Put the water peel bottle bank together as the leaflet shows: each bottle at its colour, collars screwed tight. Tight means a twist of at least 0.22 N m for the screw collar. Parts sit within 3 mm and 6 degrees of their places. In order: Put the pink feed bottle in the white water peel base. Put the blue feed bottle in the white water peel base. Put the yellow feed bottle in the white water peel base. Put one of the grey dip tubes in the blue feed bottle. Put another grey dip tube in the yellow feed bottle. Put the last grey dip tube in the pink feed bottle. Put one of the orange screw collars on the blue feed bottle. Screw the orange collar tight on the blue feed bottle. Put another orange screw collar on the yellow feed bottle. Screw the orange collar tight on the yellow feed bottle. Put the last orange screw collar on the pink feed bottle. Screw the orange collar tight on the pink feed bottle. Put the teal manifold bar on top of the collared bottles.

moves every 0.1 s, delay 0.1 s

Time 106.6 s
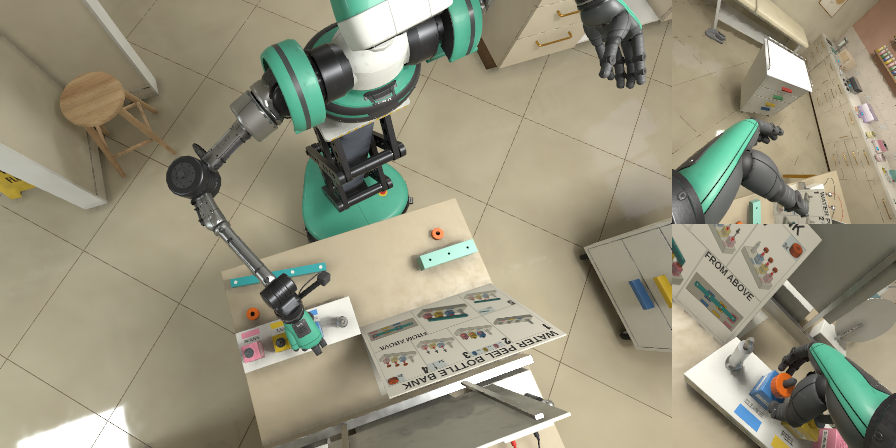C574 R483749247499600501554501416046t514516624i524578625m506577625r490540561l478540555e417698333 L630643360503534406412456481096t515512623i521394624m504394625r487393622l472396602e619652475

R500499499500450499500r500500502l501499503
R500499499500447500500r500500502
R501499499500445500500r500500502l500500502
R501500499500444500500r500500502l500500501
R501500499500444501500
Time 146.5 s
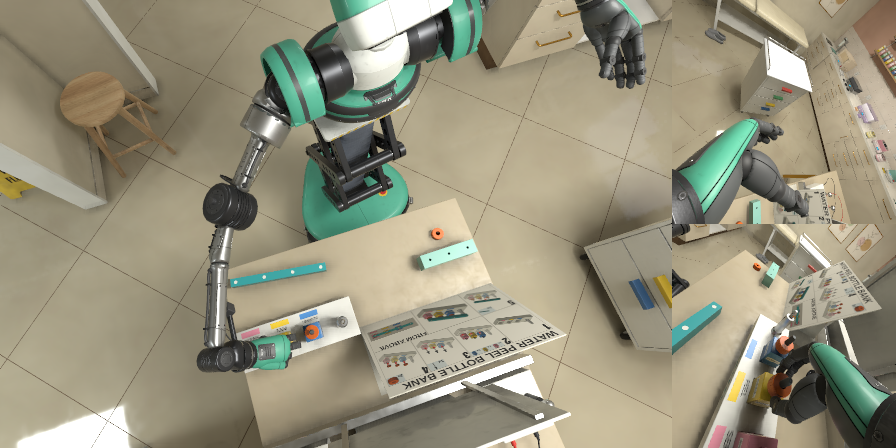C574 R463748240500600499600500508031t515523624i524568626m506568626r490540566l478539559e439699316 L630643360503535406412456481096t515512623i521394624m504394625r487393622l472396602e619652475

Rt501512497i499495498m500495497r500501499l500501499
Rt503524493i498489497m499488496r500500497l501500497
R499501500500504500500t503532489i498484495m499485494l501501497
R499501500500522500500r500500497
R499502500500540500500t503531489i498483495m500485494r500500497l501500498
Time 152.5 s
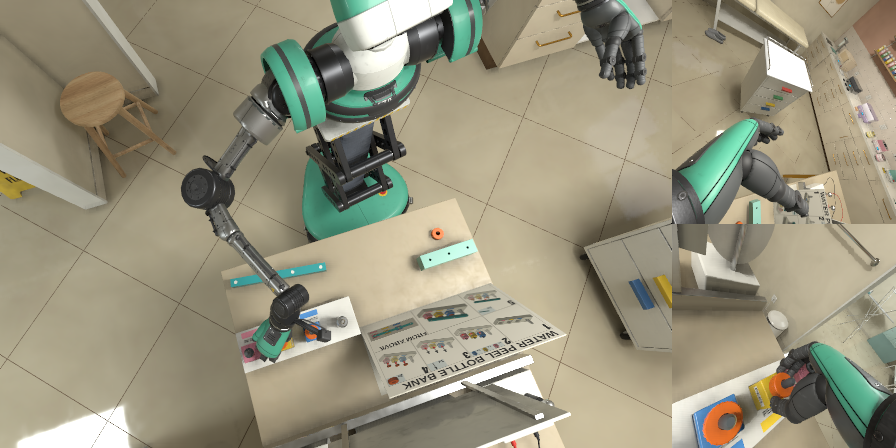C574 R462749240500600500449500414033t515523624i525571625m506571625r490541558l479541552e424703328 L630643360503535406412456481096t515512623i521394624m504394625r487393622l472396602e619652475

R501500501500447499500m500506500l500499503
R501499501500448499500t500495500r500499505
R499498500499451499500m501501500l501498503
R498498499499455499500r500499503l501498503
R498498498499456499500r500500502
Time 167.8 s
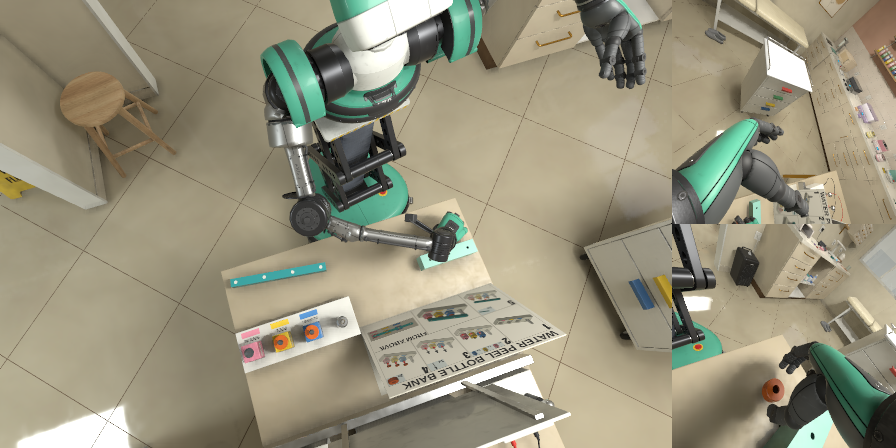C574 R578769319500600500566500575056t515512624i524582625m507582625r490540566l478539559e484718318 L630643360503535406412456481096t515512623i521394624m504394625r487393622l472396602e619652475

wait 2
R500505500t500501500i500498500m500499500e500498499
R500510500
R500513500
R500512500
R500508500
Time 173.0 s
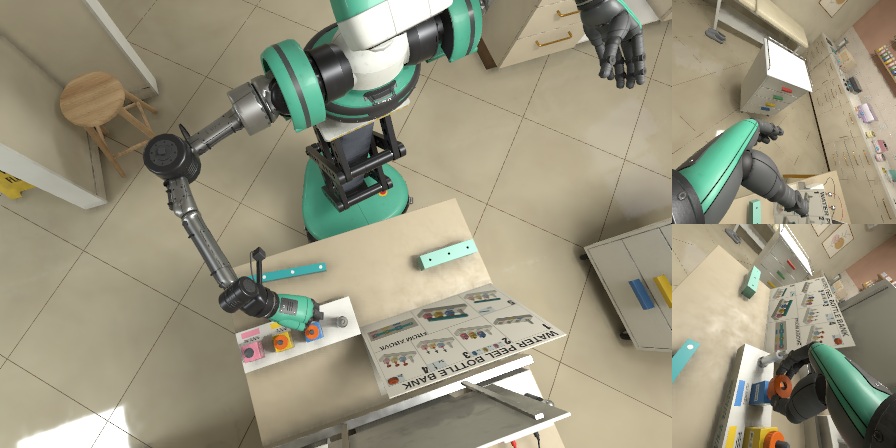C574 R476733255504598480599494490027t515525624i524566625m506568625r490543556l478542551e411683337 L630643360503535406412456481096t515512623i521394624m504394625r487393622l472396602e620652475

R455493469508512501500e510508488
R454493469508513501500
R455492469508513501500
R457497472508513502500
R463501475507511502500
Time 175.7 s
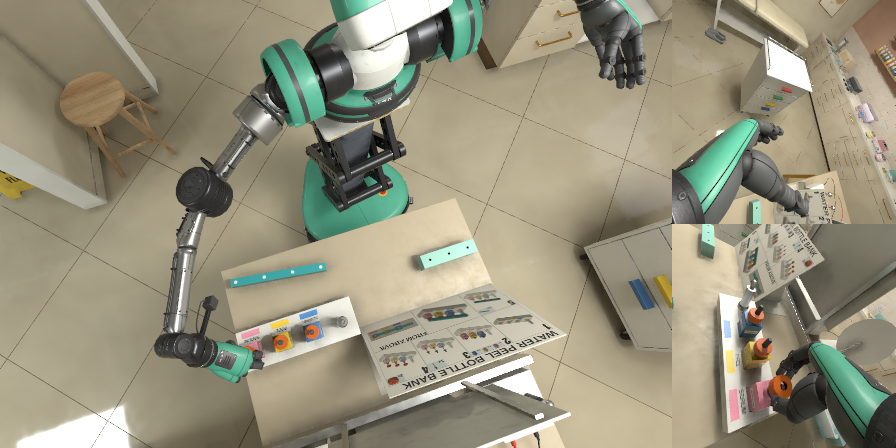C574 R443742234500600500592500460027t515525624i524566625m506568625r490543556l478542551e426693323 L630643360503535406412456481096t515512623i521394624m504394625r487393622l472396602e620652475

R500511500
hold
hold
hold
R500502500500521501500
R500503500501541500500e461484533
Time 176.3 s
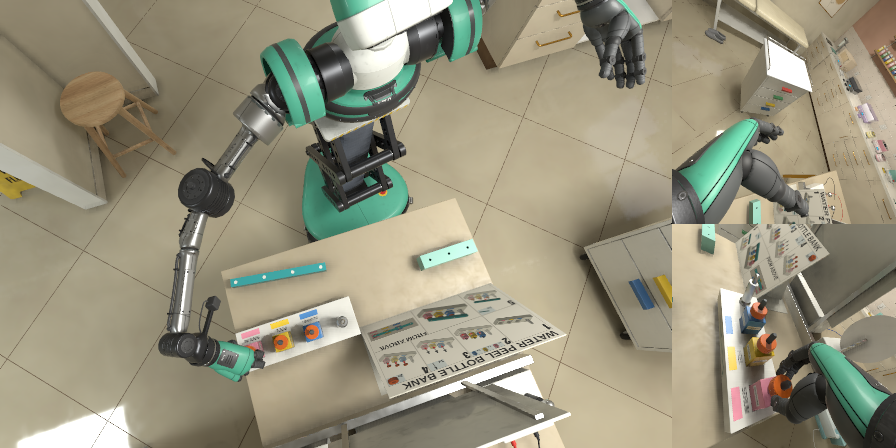C574 R443746234500600500592500460027t515525624i524566625m506568625r490543556l478542551e427695323 L630643360503535406412456481096t515512623i521394624m504394625r487393622l472396602e620652475

R501503502500547499500
R500503501500544499500
R501502500500542499500
R501503500501542500500
R501502501501542500500
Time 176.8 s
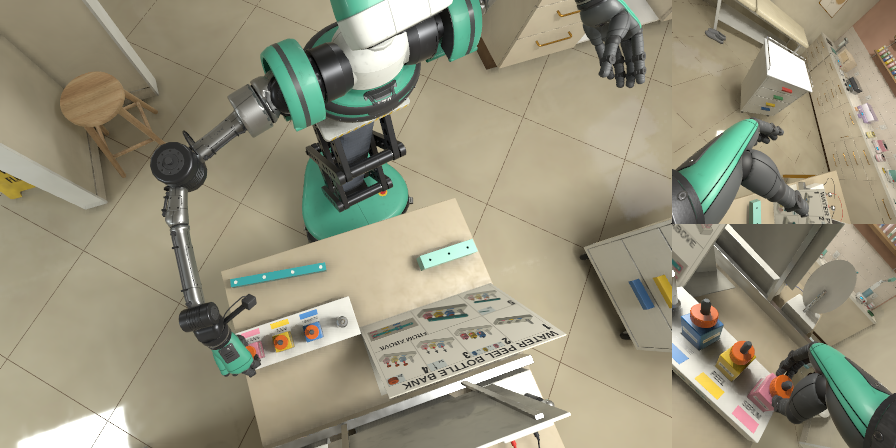C574 R443746234500600500542500409027t513525624i524565625m506569625r490543556l478542551e413686335 L630643360503534406412456481096t515512623i521394624m504394625r487393622l472396602e620652475

R500502501501545500500
R499502500500549500500
R499502499500548501500t504518495i499493498m500490497
R499501499500532501500t501504499i500498499m500497499
R500501500500509501500t499499500i500501500m500501500
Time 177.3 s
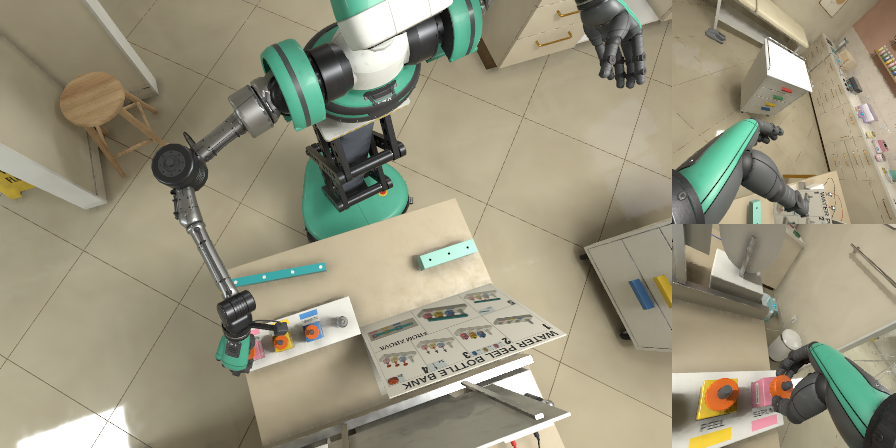C574 R443746233501600500465500406027t513525624i524565625m506569625r490543556l478542551e414688333 L630643360503535406412456481096t515512623i521394624m504394625r487393622l472396602e620652475

R500501502501479500500t499499500i500501500m500501500
R500501503501457500500t500499500i499502500m500502500
R499499502500452500500t500498500i500502500m500502500
R499499501499455500500t500493500i500507500m500507500r500499502l500499501
R499498499499458499500t501493500i500509500r500496504l501497503
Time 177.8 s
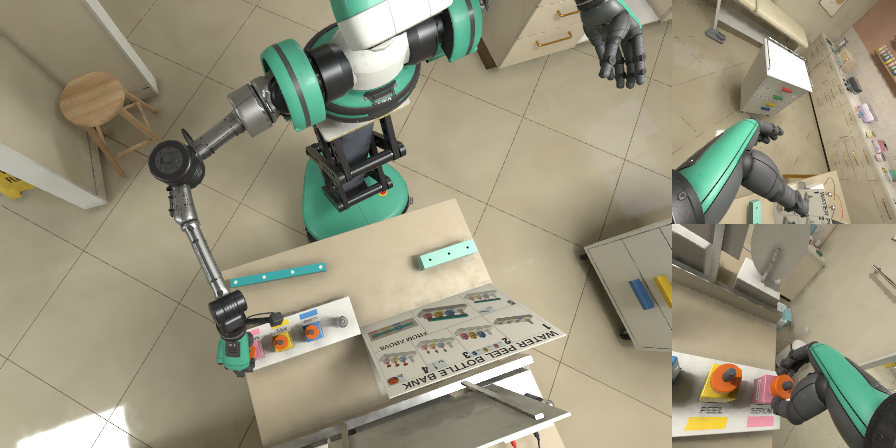C574 R443746234500600501500501400033t513522624i524568625m506572625r490543556l478542551e412686336 L630643360503534406412456481096t515512623i521394624m504394625r487393622l472396602e620652475

R498499499499458499500t502496500m500504500r500499505l500499504
R499498499499458499500r500499503l500499503
R499498499499457500500r500501504l501499505
R499498498499454500500e530521470
R499499498500455500500r500501503l501500504
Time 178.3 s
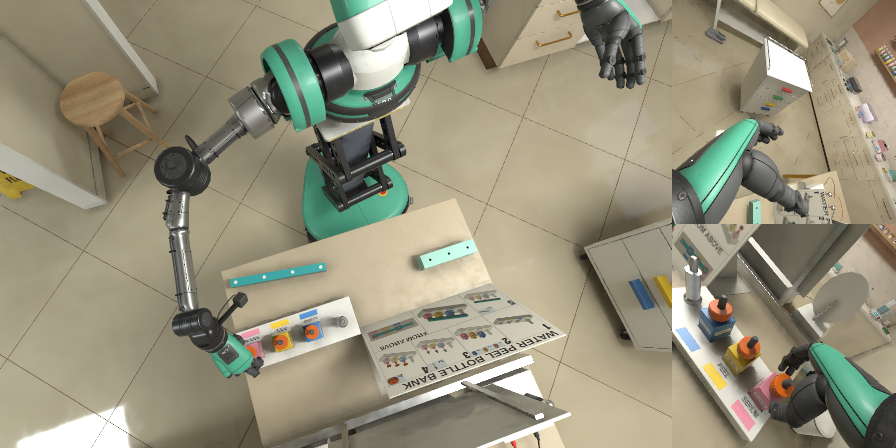C574 R442746234500600500567500426046t514516624i524577625m506578625r490541561l478539556e416690332 L630643360503535406412456481096t515512623i521394624m504394625r487393622l472396602e620652475

R501499499500469500500r500500502l500500502
R502500500500486500500t501503500i500498500m500497500r500499502
R499499501500498501500t501509500i500492500m500491500
R498499501500507501500t500511500i500489500m500488500r500499501
R498501501500524501500t500510500i500489500m500490500
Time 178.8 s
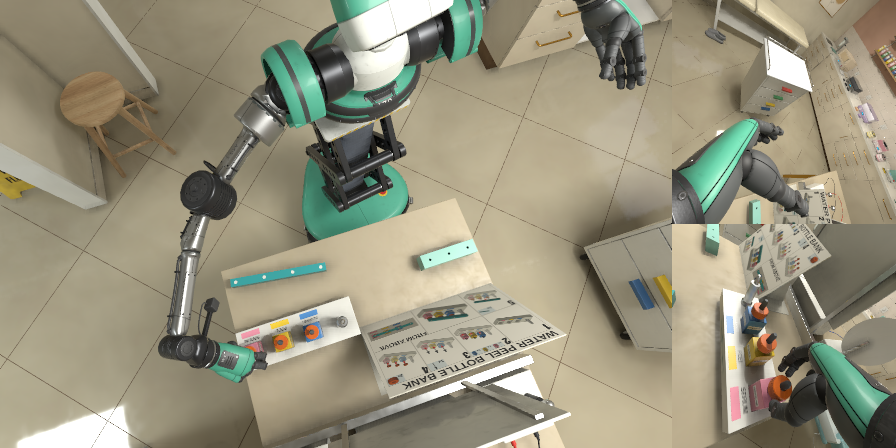C574 R443746234501600500593499462040t515519624i524574625m506574625r490541565l479539560e428695322 L631643360503535406412456481096t515512623i521394624m504394625r487393622l472396602e620652475

R499502501501540500500t500504499i499500500m500499499
R500502502500546499500t502516496i499497499m500494497r500500497l500501498
R501503501500544499500t504527491i498491497m499488494l501500497
R501502501500542499500t504528490i498487496m499485494r500500497l501501497
R501502501500542500500t504529490i498484496m499482494r500500497l501501497
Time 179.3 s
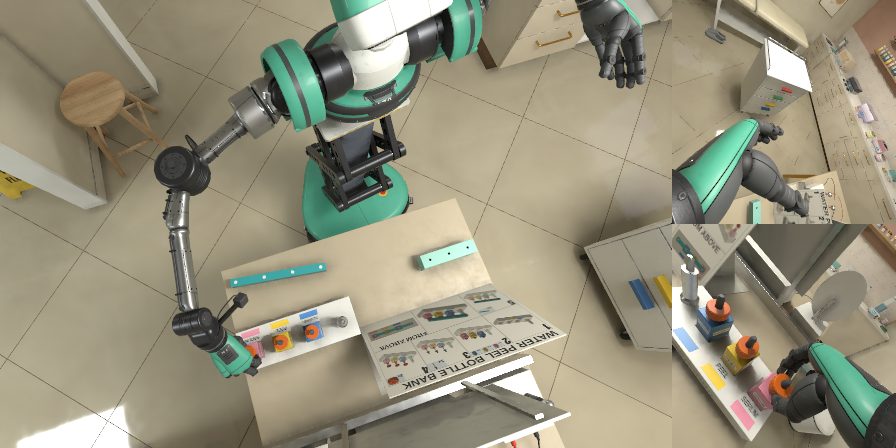C574 R442746234500600500554500416028t515526624i524569625m506570625r490540564l479539558e414688334 L630643360503534406412456481096t515512623i521394624m504394625r487393622l472396602e620652475

R501501501500542500500m500482494r500500497
R501502501501544500500r500500497l500500498
R500502500501549500500t504529489i498486496r500500497l500500498
R500501500500547501500t503520494i499491497m499489496r500500499
R500501500500532501500t501505499i500498499m499497499r500500501l500500501e511510488
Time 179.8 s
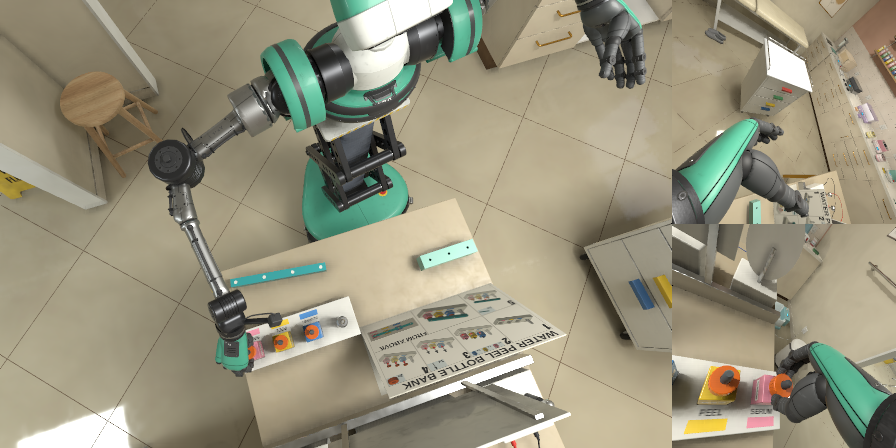C574 R443746234501600500471500404027t515526624i524568625m506569625r490540559l479540554e414689334 L630643360503535406412456481096t515512623i521394624m504394625r487393622l472396602e620652475

R500501500501508501500t500499500i500501500m500501500
R499501501501478501500t500499500i500501500m500501500
R499501502501457500500t500499500i500502500m500502500
R499500501500452500500t499498500i500502500m500502500
R499499500499455500500t499492500i499506500m500507500r500500502l501500501
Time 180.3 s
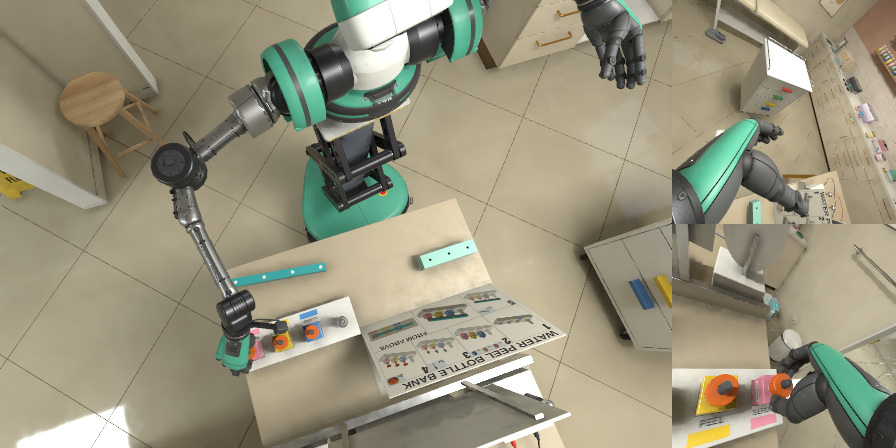C574 R442747234500600501483501402032t515524624i524570625m506572625r490540560l479540555e413686335 L630643360503535406412456481096t515512623i521394624m504394625r487393622l472396602e620652475

R499499499499458500500t500492500i500506500l501499502
R499498498499458499500t500495500m500503500r500500502l500499503
R500498498499458499500r500500502
R500499499499456499500r500500502l500500502
R499499499500454500500r500500502l500500502
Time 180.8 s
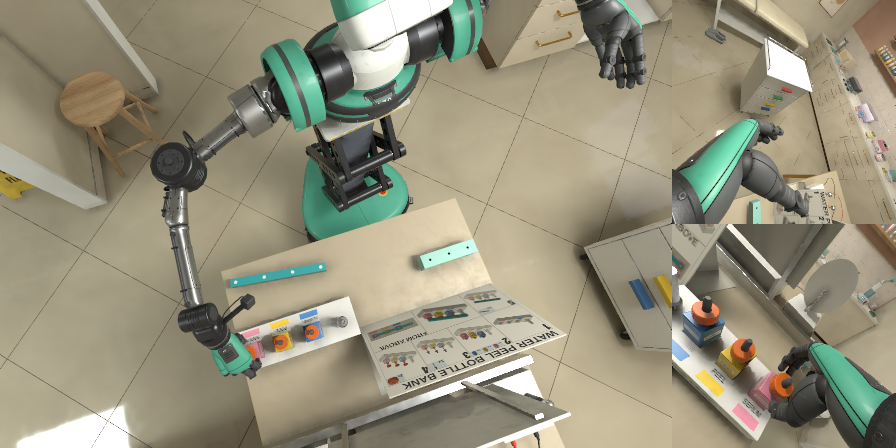C574 R442746234500600500556501417046t515517624i524577625m506578625r490540563l479539558e414688334 L630643360503535406412456481096t515512623i521394624m504394625r487393622l472396602e620652475

R500499499500456500500r500500502
R502499499500470500500
R502499500500485500500t501503500i500497500m501497500
R500499501500497501500t501509500i500492500m501491500
R498500501500507501500t500512500i500489500m500488500
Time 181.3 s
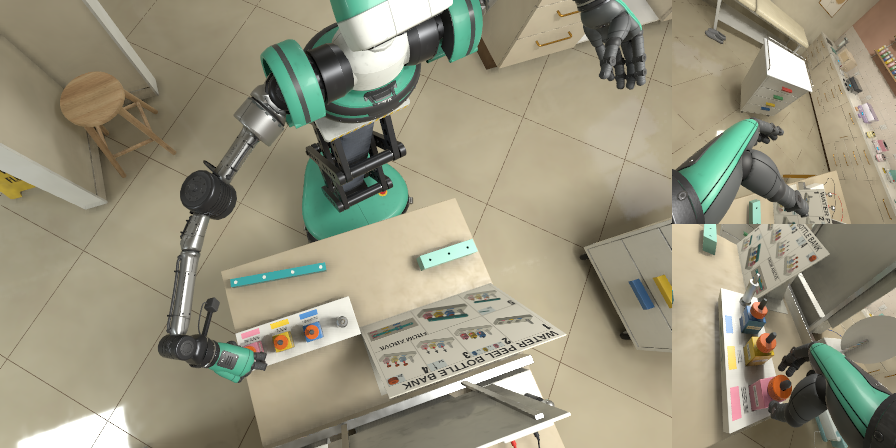C574 R443746234501600500593499463043t515518624i524575625m506576625r490540566l478539560e428695322 L631643360503535406412456481096t515512623i521394624m504394625r487393622l472396602e620652475

R498501501500525501500t500507500i500492500m500493500e470494523
R499502501500540500500t501508498i499498499m500497498r500500499l501500499
R501502502500545499500t503520494i498495498m499492496r500500497l501500497
R501502502500544499500t504530489i498489496m499486494
R501501501500542499500t503527490i498487496r500500497l501500497
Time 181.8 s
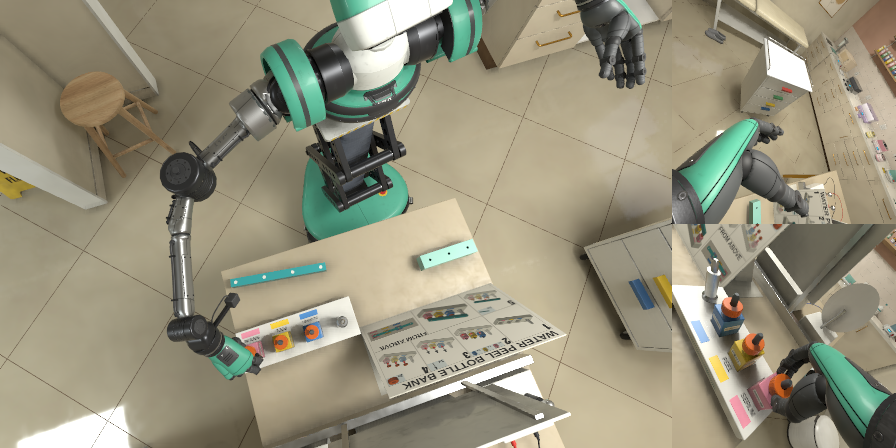C574 R442746234499600500567500425029t515526624i524569625m506570625r490540564l479539558e416690332 L630643360503535406412456481096t515512623i521394624m504394625r487393622l472396602e620652475

R501501501500541500500t503528490i498485496m500482494r500500497l501500498
R501501500500541500500l500500498
R500501500501543500500r500500497l500500498
R500501500501548500500m499483494l500500498
R500501500500548501500t503520494i499490498m499488496
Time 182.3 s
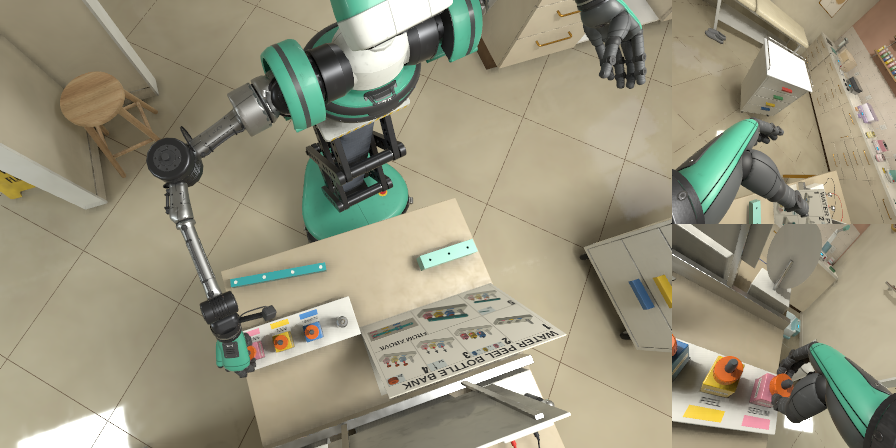C574 R443746234501600500491500400027t515527624i523568624m507570625r491540560l479539554e413687335 L630643360503535406412456481096t515512623i521394624m504394625r487393622l472396602e620652475

R499501500500533501500t501506499i500497500m500496499r500500501l500500501
R499501500500511501500t500499500i500501500m501500500
R499501501501481501500t500499500i500501500m500501500
R500501502501459501500t500499500i500502500m500502500
R499500501500452500500t499498500i500502500m500502500
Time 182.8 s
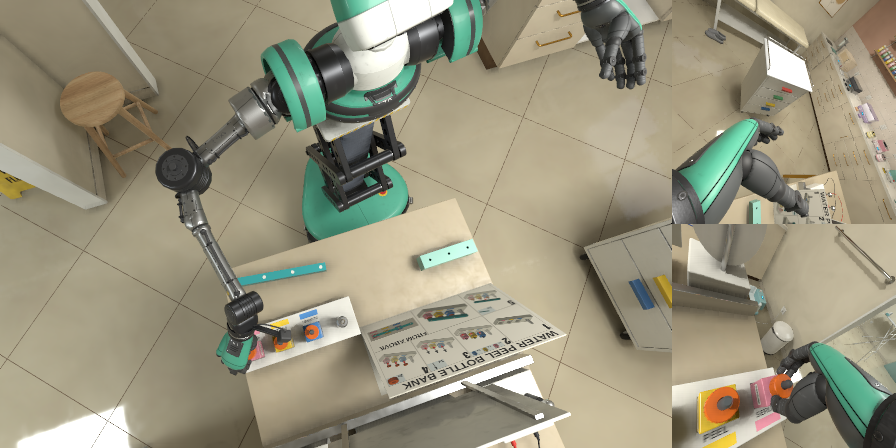C574 R443746234500600500464500407031t515524624i524570625m507571625r491540560l479539555e414689334 L631643360503535406412456481096t515512623i521394624m504394625r487393622l472396602e620652475

R499499500500455499500t499493500i499506500m500506500r500500502l500500501
R499498499499457499500t500493500i500508500m500506500l500500502
R499499498499458500500i500505500
R499499498499458500500i500501500m500501500r499500502l500500502e511512487
R500498498499457499500m500499500
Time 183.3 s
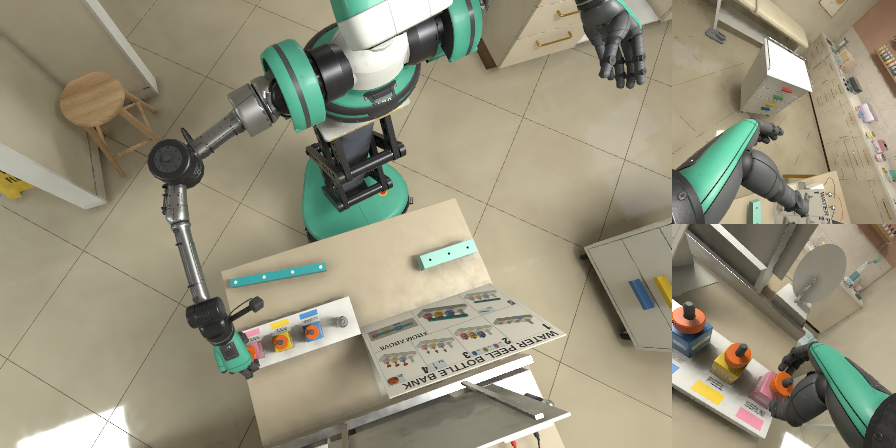C574 R442747234499600501541501409046t515517624i524578625m506578625r491540562l479539556e412687336 L630643360503535406412456481096t515512623i521394624m504394625r487393622l472396602e620652475

R500498498499454499500r500500502l500500502
R500500499500454500500r500500502
R501500500500468500500r500500502l501500502
R502499501500484500500t500502500i500498500m500497500
R500499501500497501500t500508500i500492500m500492500
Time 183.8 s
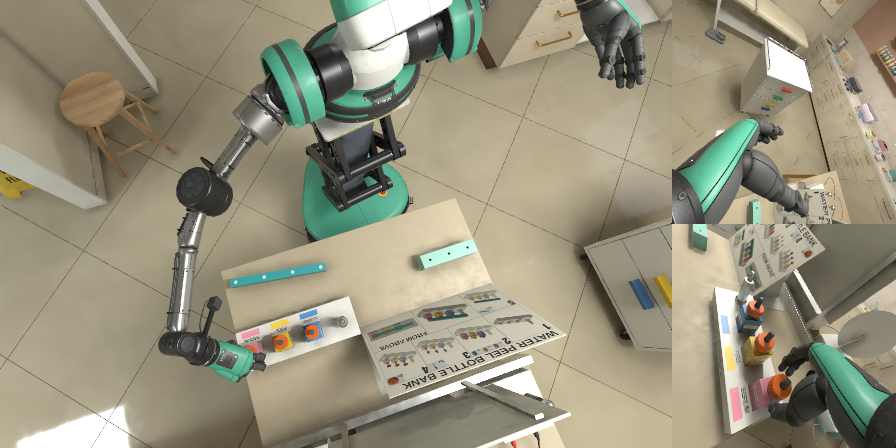C574 R442747234501600500592499461045t515517624i523577625m506577625r490540565l479539559e428695322 L630643360503535406412456481096t515512623i521394624m504394625r487393622l472396602e620652475

R499499501500502501500t500512500i500489500m500488500
R499500501500503501500t500511500i500490500m500490500
Rt501505499i500499500m500498499l500500499
Rt502517495i499496498m499493496r500501498l500500498
Rt503529490i498490496m499488494r500500497l500500497
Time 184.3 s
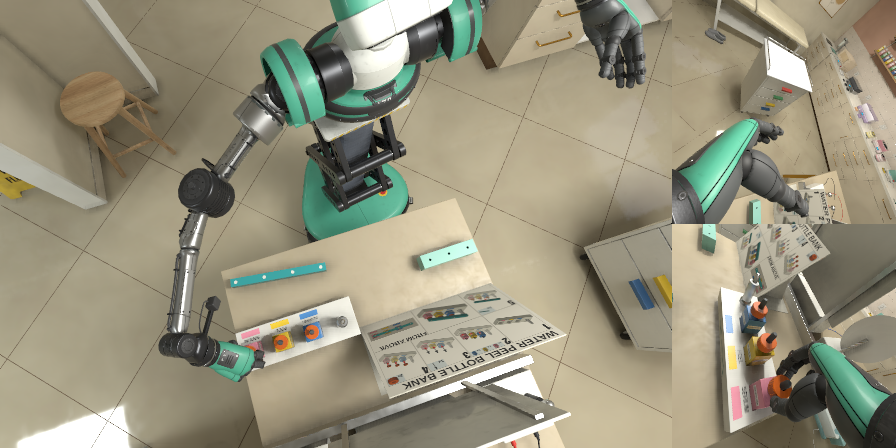C574 R443746234500600500592500460030t515524625i524568625m507569626r490540566l479539559e427695323 L630643360503535406412456481096t515512623i521394624m504394625r487393622l472396602e620652475

Rt503529490i498487496m499486494r500500497
R499500500500506500500t503529490i499485496m500483494r500500497l501501497
R499501500500524500500r500500497
R499501501500540500500t503529489r500500497l501501498
R500501502500546499500t503530489r500500497l500500498
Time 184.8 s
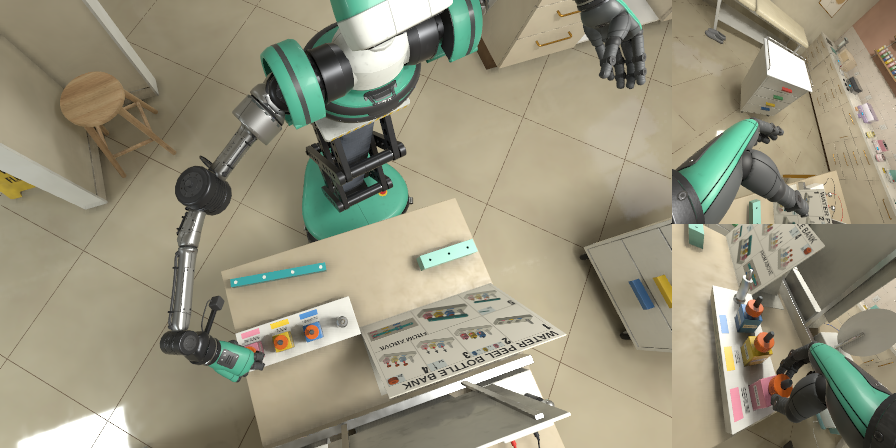C574 R442746234499600500586500448027t515526624i524567625m507569625r490540561l479540555e423694326 L631643360503535406412456481096t515512623i521394624m504394625r487393622l472396602e620652475

R501502502500544499500
R501502501500543499500r500501498l500500498
R501502501501542500500
R501502501501541500500
R500502501501543500500r499501499l500501499
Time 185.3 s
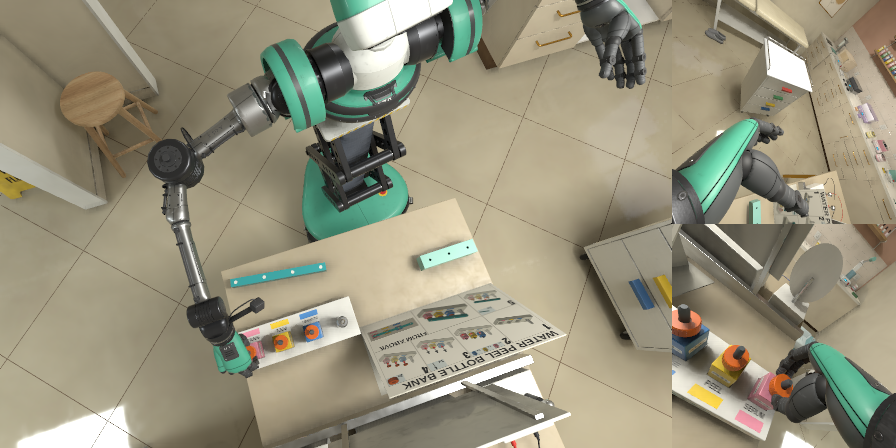C574 R443746234500600500525500403027t514526624i524567625m507569625r490541558l479540552e412685337 L630643360503535406412456481096t515512623i521394624m504394625r487393622l472396602e620652475

R500502501501549501500
R500501501500546501500t503518495i498492498m499490497r500501499e513512484
R500501501500530501500t500503500i500499500m500498500r501500500l500499500 Le497498501
R500501501501505501500t500499500i500501500m500501500r501499501
R500501501502476501500t500499500i500501500m500501500r500499501
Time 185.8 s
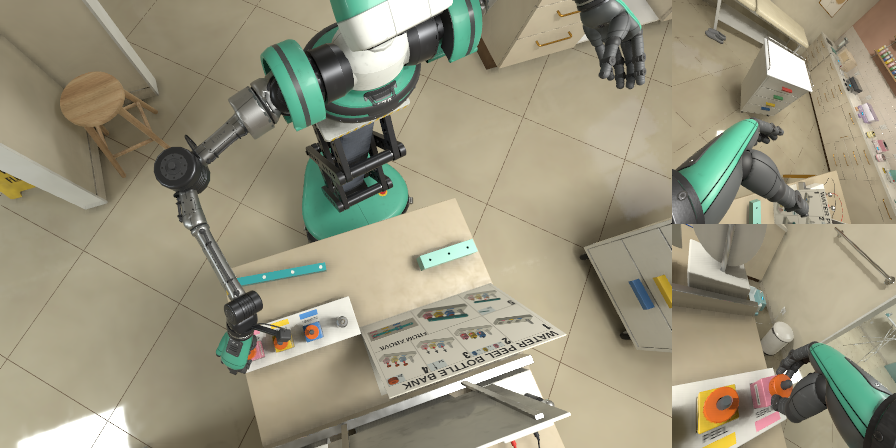C574 R443746234501600499456499410029t514525624i524568625m507570625r490542557l478541551e415689333 L630643360503535406412456481096t515512623i521394624m504394625r487393622l472396602e619652475

R499501502501456500500t500499500i500502500m500502500
R498500501500452500500t499498500i500502500m500502500
R499499500499455499500t500492500i500507500m500507500r500500502l501500502
R499499499499458499500i500508500r500498503l501499505
R498498498499458500500t501495500i499505500r500500505
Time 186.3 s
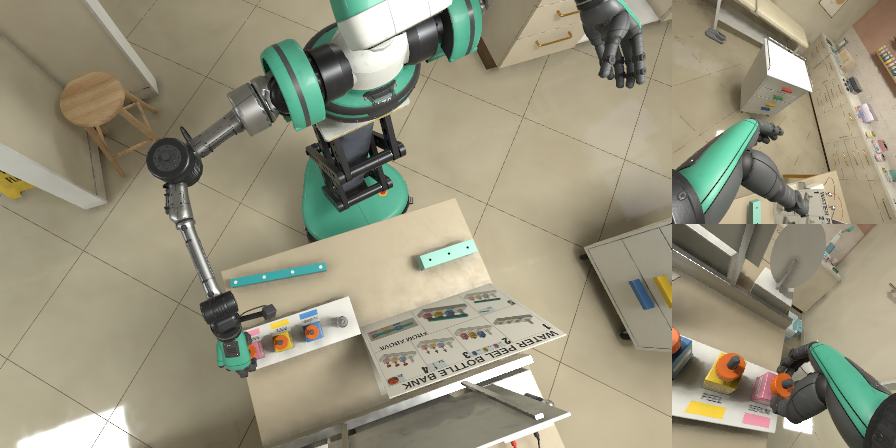C574 R443747234500600501516501401037t514521624i525572625m507574625r490541558l478540552e412685337 L630643360503534406412456481096t515512623i521394624m504394625r487393622l472396602e619651476

R499499498499458500500m499500500r500500504
R500499498499456500500m500499500l500500502
R499499498500454500500m500499500r500500502l500500502
R500499499500457500500r500500502
R502499500500471500500l500500502
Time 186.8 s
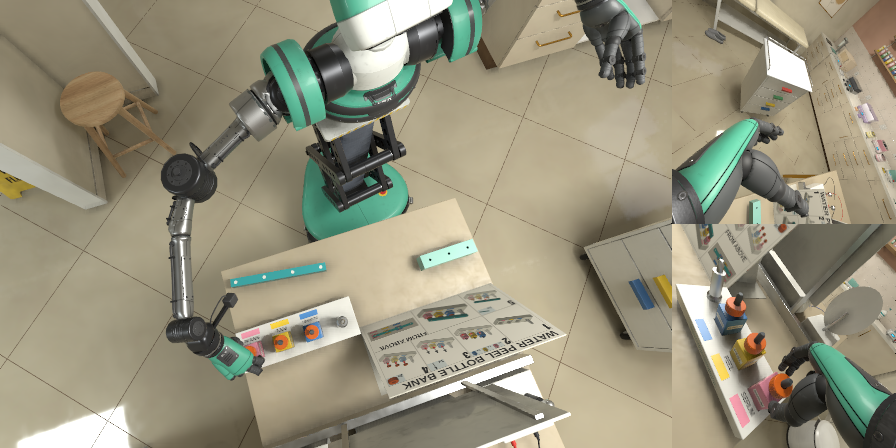C574 R442747234500600500580500440046t515516624i524577625m506578625r491540564l479539558e420693328 L630643360503534406412456481096t515512623i521394624m504394625r487393622l472396602e619651476

R501499501500487500500t500504500i500497500m500496500r499500502
R499499501500499501500t500510500i500491500m500490500
R498500500500509501500t500512500i500489500m500488500
R498501500500526501500t500510500i500490500m500495500
R500502501500541500500t500498500i500496501m500500499
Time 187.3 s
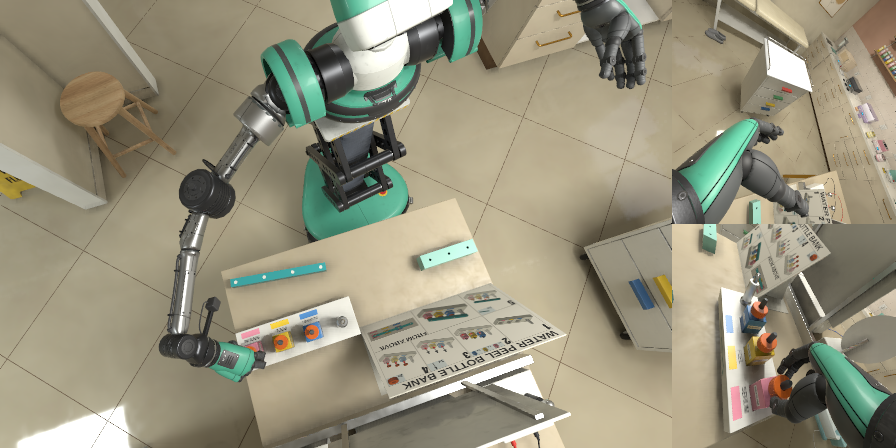C574 R442746234500600500589500455030t515524625i524568625m507569626r490540566l479539560e423694326 L630643360503535406412456481096t515512623i521394624m504394625r487393622l472396602e619651476

R501502502500546499500t501506498i500500499m499495498
R501502502500545499500t503518495i499494498m499489497r500501498l500500498
R501501501500543499500t504530490i498489496m499484495r500500497l501500497
R501501501500541500500t504532488i498487496m499482493
R501501500500541500500i498487496m500481493r500500497l501501497
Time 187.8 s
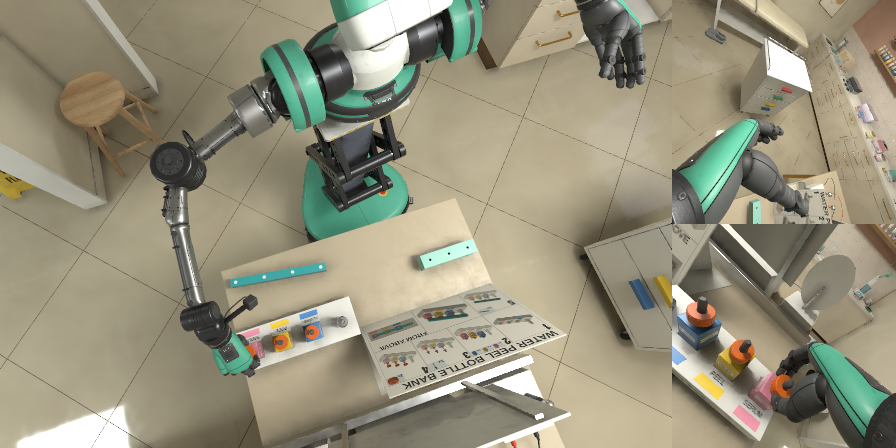C574 R442747234500600500539500408027t515526624i524566625m506570626r490540564l479539558e412686336 L630643360503535406412456481096t515512623i521394624m504394625r487393622l472396602e619651476

R500501500500544500500t503530489r500500497
R500501500500549500500i498486496l500500498
R499500500500546501500t501519495i499492498m499488497r500500499l500500499
R500500500500530501500t500503500i500499500m499498500r500500501l500500501e511510488
R500501500501505501500t500499500i500501500m499501500
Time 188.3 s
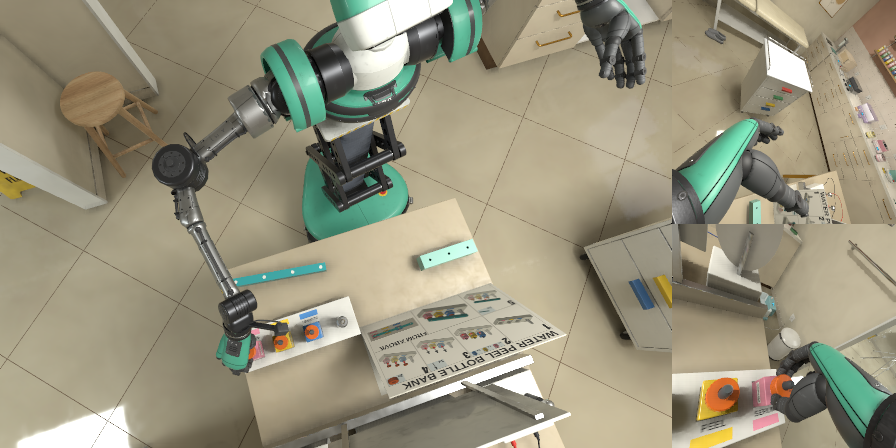C574 R443747234501600499463500407027t515526624i524566625m507570626r490540561l479540555e414689334 L630643360503535406412456481096t515512623i521394624m504394625r487393622l472396602e619651476

R499501501501475501500i500502500m500502500
R499501502501456500500t500499499i500502500m500502500
R499499501500452499500t500498500i500502500m500502500
R499498500499455499500t500492500i500507500m500507500r500500502l500500501
R499498499499458500500i500507500m500506499l500500502
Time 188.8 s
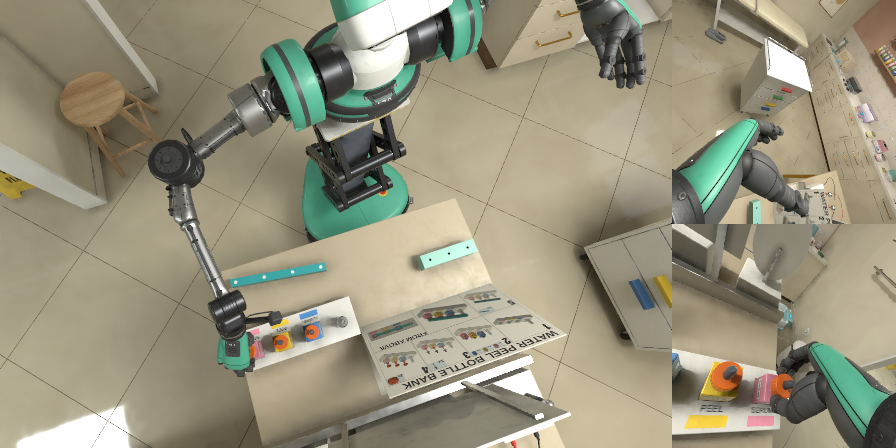C574 R443747234500600501509501400034t516523624i524570625m506573626r490540562l479540556e412685337 L630643360503534406412456481096t515512623i521394624m504394625r487393622l472396602e619651476

R499499498499458500500t499495500m500503499r500500502
R500499499499458499500i500502500r500500502l500500502
R499499499499456499500
R499498498499454500500
R500499499500457500500r500500501
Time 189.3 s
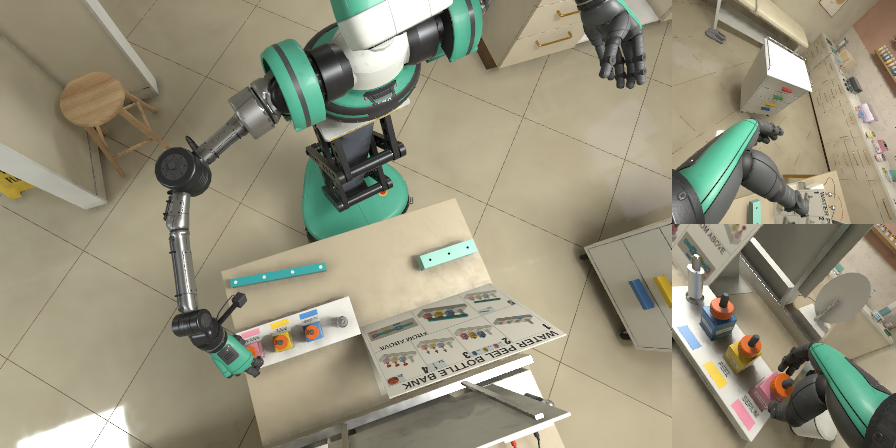C574 R442747234500600500569500428046t515516624i524576625m506578625r490540565l478540559e416691332 L630643360503535406412456481096t515512623i521394624m504394625r487393622l472396602e619651476

R502500500500471500500l501499501
R502499500500487501500t500504500i500497500m500497500
R500499501500498501500t500510500i500491500m500491500
R498500501500509501500t500512500i500488500m500489500
R498502500501526501500t500507500i500493500e471491524
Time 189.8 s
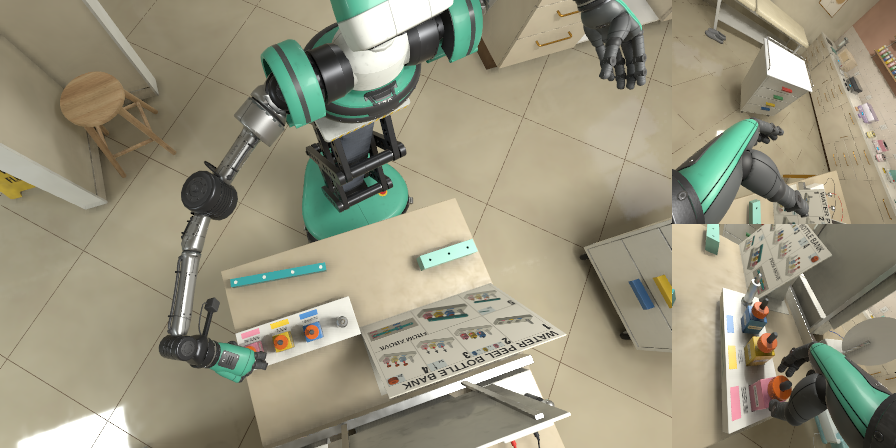C574 R443747234501600500593499463038t515520624i524573625m506574625r490540566l479539560e428695322 L631643360503535406412456481096t515512623i521394624m504394625r487393622l472396602e619651476

R499502501501541500500t501508498i499498499m500497499r500501499l500500499
R500502502500546499500t503521494i499494498m500492497r500500497l500500497
R501502502500545499500t504531488i498488496m499487494l501500497
R501501501500543500500t504528489i498487496m499485494r500500497
R501501501500542500500t503529489i498484495m500482493r500500497l501501497
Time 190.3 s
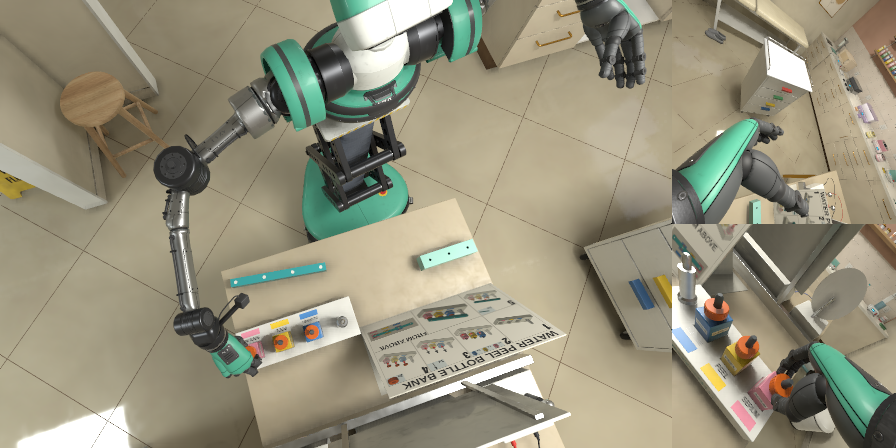C574 R442747234500600500552500415027t515527624i524568625m506571625r490540564l479539557e414688334 L630643360503535406412456481096t515512623i521394624m504394625r487393622l472396602e619651475

R501501501500541500500m500482494r500500497
R501501501500543500500r500500497l500500498
R500501500500549501500t504529489i498485496r500500497l500500498
R500501499500546501500t503518495i498491498m500489497r500500499
R500501499500530501500t500503500i499498500m500498500r500500501l500500501
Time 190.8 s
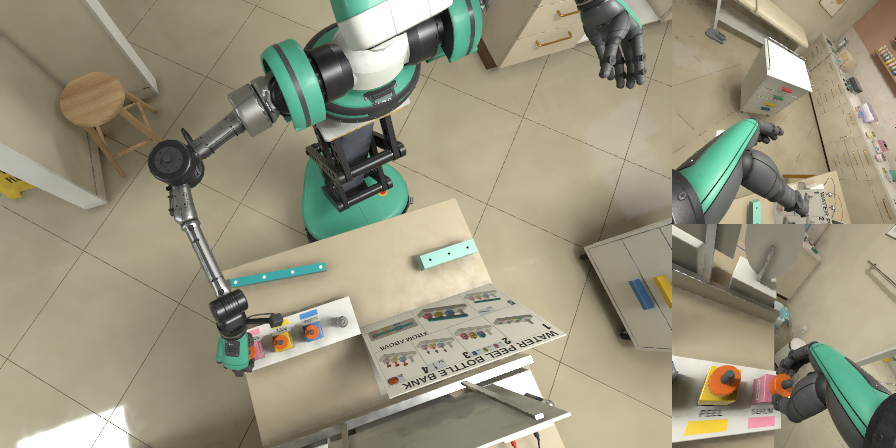C574 R443747234501600500479500402027t514527624i524567625m506570625r490540559l479540554e413687335 L630643360503535406412456481096t515512623i521394624m504394625r487393622l472396602e619651475

R499501500501506500500t500499500i500501500m500501500
R499501501501476500500t500499500i500501500m500502500
R499501502501456500500t500499500i500502500m500502500
R499499501500452500500t500498500i500502500m500502500
R499498500499455500500t500491500i500508500m500507500r500500502l501500502
